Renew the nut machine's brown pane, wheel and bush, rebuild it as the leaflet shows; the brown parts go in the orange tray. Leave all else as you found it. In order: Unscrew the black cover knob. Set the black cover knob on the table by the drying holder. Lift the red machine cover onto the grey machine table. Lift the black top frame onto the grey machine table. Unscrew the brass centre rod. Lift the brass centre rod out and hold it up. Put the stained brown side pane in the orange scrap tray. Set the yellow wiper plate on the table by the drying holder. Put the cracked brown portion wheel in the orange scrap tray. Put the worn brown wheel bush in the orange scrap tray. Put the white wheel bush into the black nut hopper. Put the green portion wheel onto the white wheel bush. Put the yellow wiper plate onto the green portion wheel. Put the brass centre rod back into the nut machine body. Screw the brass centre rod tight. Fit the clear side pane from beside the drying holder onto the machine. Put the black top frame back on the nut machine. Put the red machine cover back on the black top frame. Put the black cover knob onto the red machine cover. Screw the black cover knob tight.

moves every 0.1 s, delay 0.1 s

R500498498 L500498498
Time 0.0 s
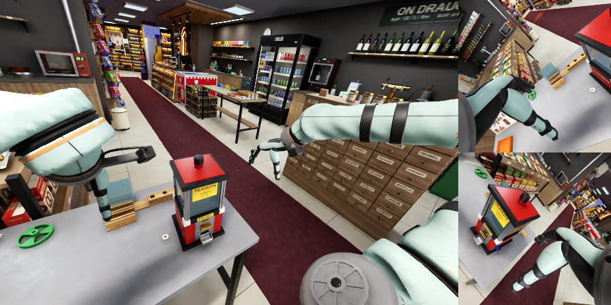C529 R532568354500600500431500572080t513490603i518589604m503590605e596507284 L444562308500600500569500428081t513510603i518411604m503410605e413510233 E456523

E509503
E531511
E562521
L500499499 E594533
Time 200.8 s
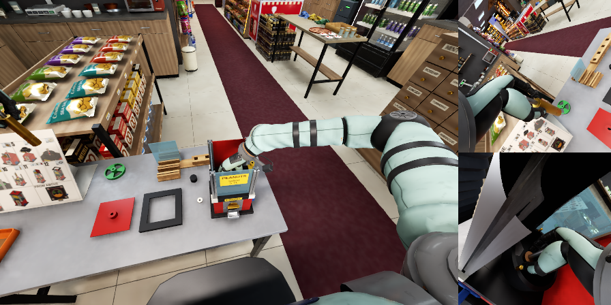C549 R502627333500600500401500487021t513521605i518555605m503554606e588556315 L377557325500600500494500400012t513475605i518448605m503451605e368525230 E488545

Rt499509499i500494500m500494500
Rt500505499i500498500m500499500
Rt500509498i500496499m500499499
Rt501513496i499494497m500498498
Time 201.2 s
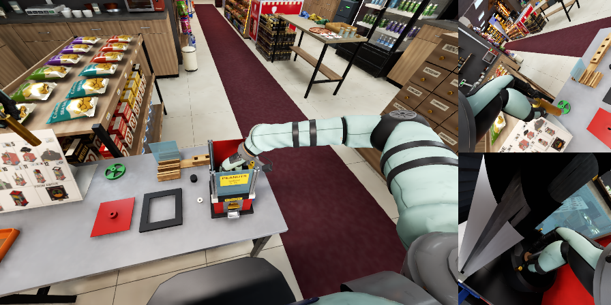C549 R502627333500600500401500487015t513522606i518552606m503549606e588556315 L377557325500600500494500400012t513475605i518448605m503451605e368525230 E488545

Rt501515496i499492497m500496498
R501500499
R501496499
R501490499
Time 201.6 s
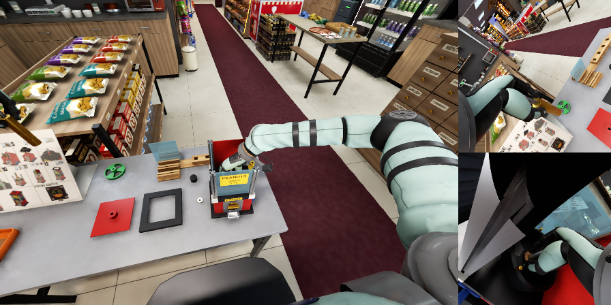C549 R502627333500600500401500487014t513524605i517552605m503549605e588556315 L377557325500600500494500400012t513475605i518448605m503451605e368525230 E488545

R501484499
R501480498t501510498i500494498m501498499
R501479498
R502479499
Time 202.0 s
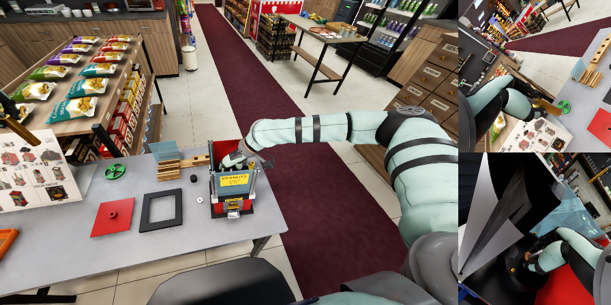C549 R502621333500600500401500487014t513524605i518552606m503549605e590553314 L377557325500600500494500400012t513475605i518448605m503451605e368525229 E488545

R501478499
R501478499
R501479499
R501479499
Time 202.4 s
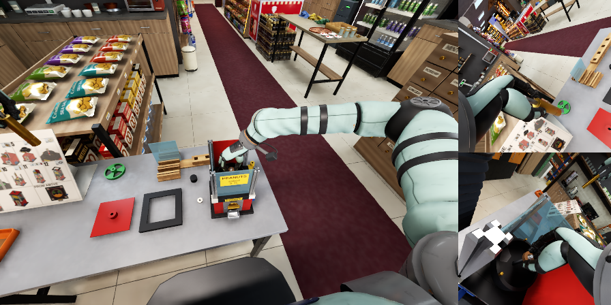C549 R502612333500600500401500487014t513524605i518553606m504550605e591548314 L377557325500600500494500400012t513475605i518448605m503451605e368525229 E488545

R501478499
R501478499
R501474499
R499469499500499500500
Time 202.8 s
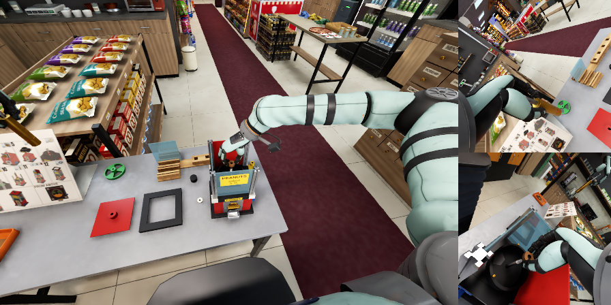C549 R502603333500600500401500487014t513524605i518553606m504550605e592543313 L377557325500600500494500400012t513475605i518448605m503451605e368525229 E488545

R491461500e490480503
R479458502499499500500e481478507
R461472504500498500500e462487515
R445489505
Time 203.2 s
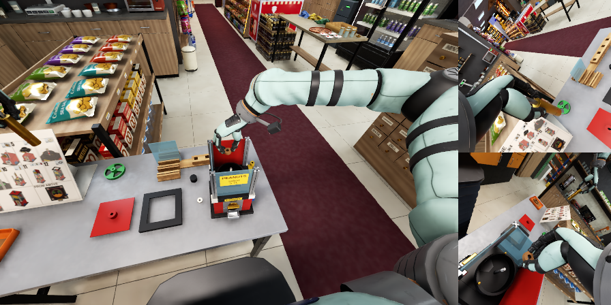C549 R497587333500600500401500486014t513524605i518553606m504550605e588534315 L377557325500600500494500400012t513475605i518448605m503451605e368525229 E488545

R438499505500499500500t501510497i499492498m500496499
R439505502t501512496i499492497m500496498
R442513496501499501500t501513496i499491497
R446522490i500491497e445515503
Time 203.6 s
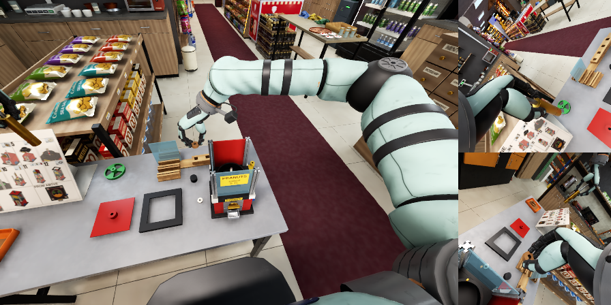C549 R472586336502600499401501484014t513525605i517553606m504550605e564535322 L377557325500600500494500400012t513475605i518448605m503451605e368525229 E488545

R454532482501499501500e453517499
R462540476501499501500m500497499
R469545473501499501500
R473547471501499502500
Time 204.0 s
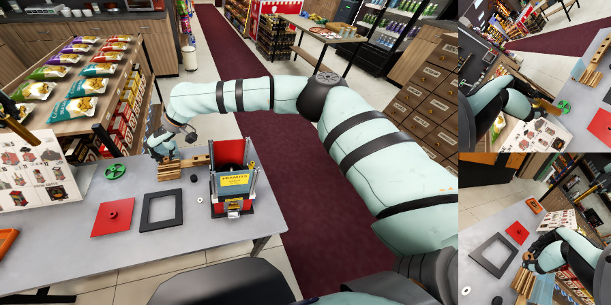C549 R450600329502600499402502482013t513525605i518552605m503549605e543542322 L377557325500600500494500400012t513475605i518448605m503451605e369525229 E488545

R477546471501499502500
R480542473501499501500
R484533478e477519490
R490522485
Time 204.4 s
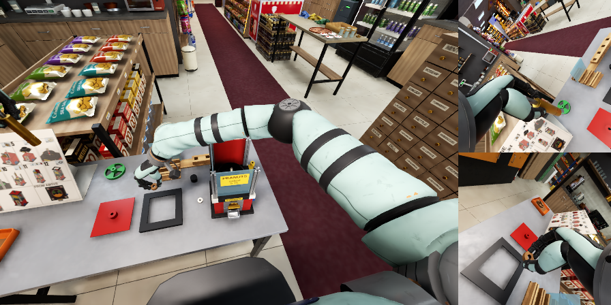C549 R439619317501600499402501480013t513525605i518552605m503550605e531554318 L377557325500600500494500400012t513475605i518448605m503451605e368525229 E488545

R496510492
R500503497
hold
hold
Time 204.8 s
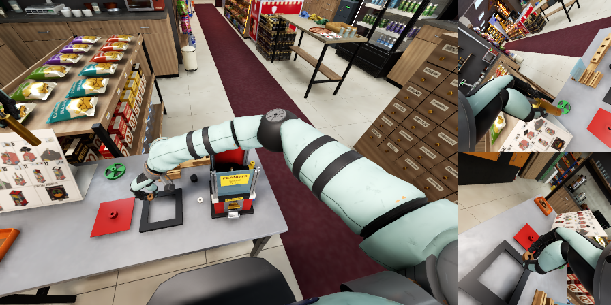C549 R436626314501600500402501480013t513525605i518552605m503550605e527557316 L378557325500600500494500400012t513475605i518448605m503451605e369525229 E488545

hold
R501498498
hold
hold
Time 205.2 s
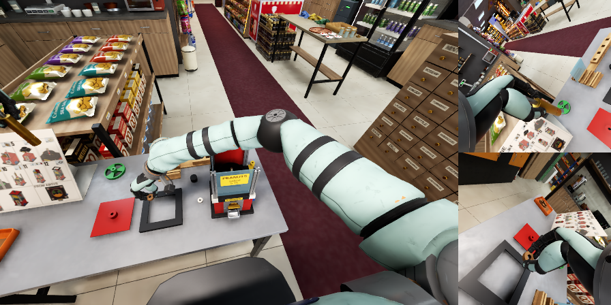C549 R436626313501600500402500480013t513525605i518552605m503550605e527557316 L377557325500600500494500400012t513475605i518448605m503451605e369525229 E488545

hold
B500503500
B500510500
B500517500
B500524500
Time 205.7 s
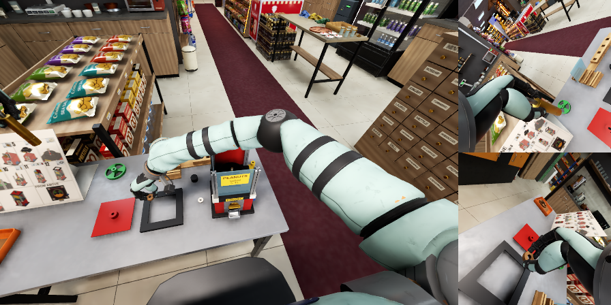C549 R435626313500600500402500480013t513525605i518552605m503550605e525557316 L377557325499600500494500400012t513475605i518448605m503451605e367525229 E488545

B500531500
B500537500
B500543500
B500548500
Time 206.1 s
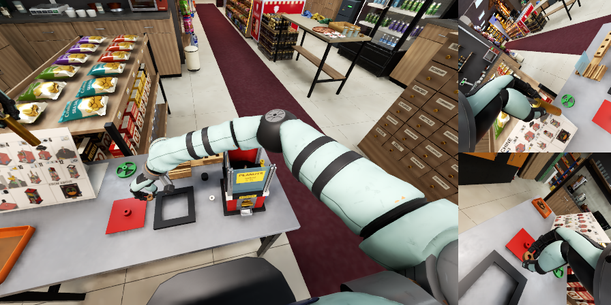C549 R435626313500600500402500480013t513525605i518552605m503550605e526557316 L377557325500600500494500400012t513475605i518448605m503451605e368525229 E488545

B500553500
B500557500
B500561500
B500564500
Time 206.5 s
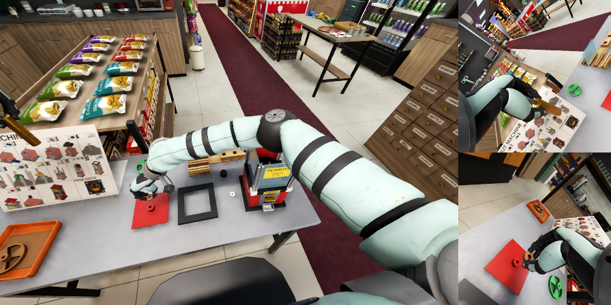C549 R435626313500600500402500480013t513525605i518552605m503550605e526557316 L377557325500600500494500400012t513475605i518448605m503451605e368525229 E488545

B500565500
B499566500
B499568500
B500567500
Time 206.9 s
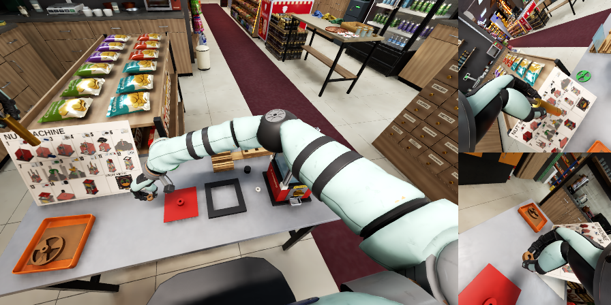C549 R436626313501600500402500480013t513525605i518552605m503550605e527557316 L377557325500600500494500400012t513475605i518448605m503451605e369525229 E488545

B500565501
B500563501
B500562500
B500558500
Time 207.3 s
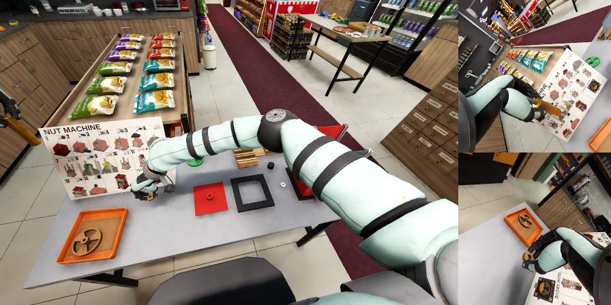C549 R436626314501600500402501480013t513525605i518552605m503550605e527557316 L378557325500600500494500400012t513475605i518448605m503451605e369525230 E488545

B500554500
B500549500
B500544500
B500539500
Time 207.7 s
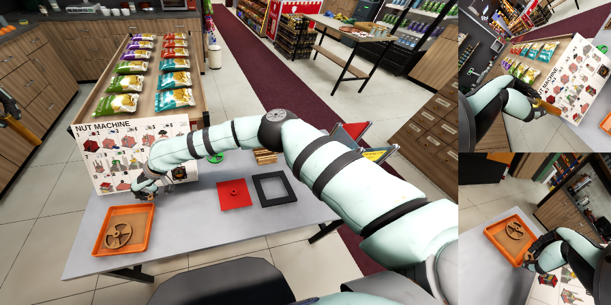C549 R436626314501600500402501480013t513525605i518552605m503550605e528557317 L378557325500600500494500400012t513475605i518448605m503451605e370525230 E488545

B500533500
B500525500
B500519500
B500512500
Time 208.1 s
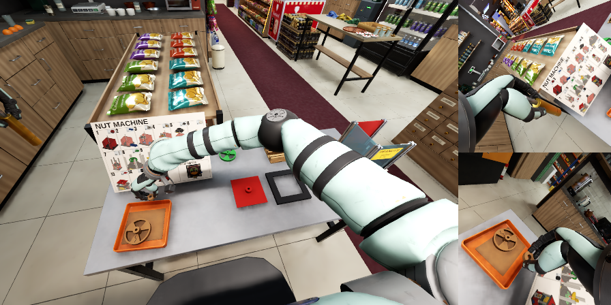C549 R437626314501600500402501480013t513525605i518552605m503550605e529557317 L378557325500600500494500400012t513475605i518448605m503451605e370525230 E488545

B500505500
hold
hold
hold
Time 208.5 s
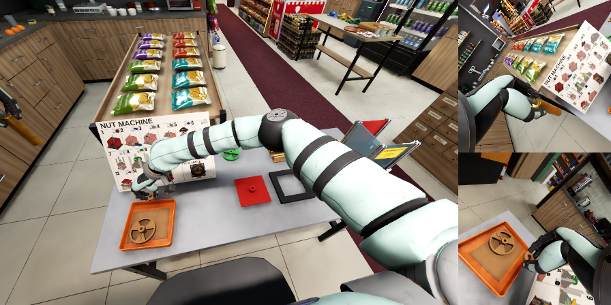C549 R436626314501600500402500480013t513525605i518552605m503550605e528557317 L378557325500600500494500400012t513475605i518448605m503451605e369524230 E488545

hold
hold
hold
hold
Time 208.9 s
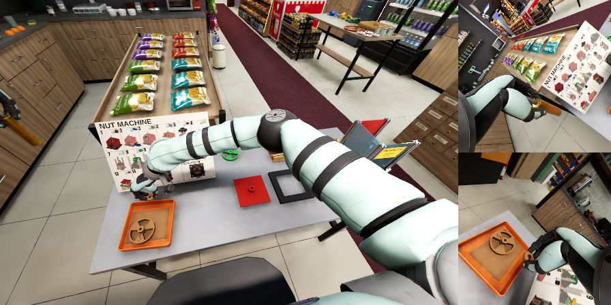C549 R436626313501600500402501480013t513525605i518552605m503550605e527557316 L377557325500600500494500400012t513475605i518448605m503451605e369525229 E488545

hold
hold
R502505499
R501513499
